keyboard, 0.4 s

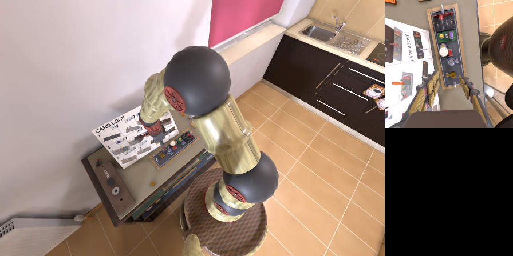R -178 765 371, 1 100 1, 57 0 -82, 56. Base. Camera 905, 0 84 54, 100 0 0

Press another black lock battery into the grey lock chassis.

> a74 s64 e3
